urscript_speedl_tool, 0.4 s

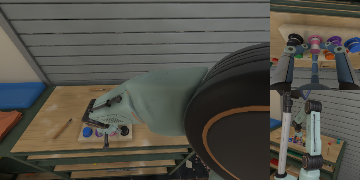R -123 536 278, -1 96 30, -91 -13 39, 28, tips 0 -21 147, 20 11 146, -20 11 146. Base. Camera 622, 0 69 73, 100 0 0

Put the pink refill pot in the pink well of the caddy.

speedl(in_tool([0.010, -0.007, 0.044, 0.01, 0.00, 0.00]), a=5)
rq_move(229)
set_thumb([0.000, -0.015, 0.004])
set_index([0.015, 0.010, 0.006])
set_middle([-0.014, 0.011, 0.004])
set_base([0.000, 0.000, 0.000])
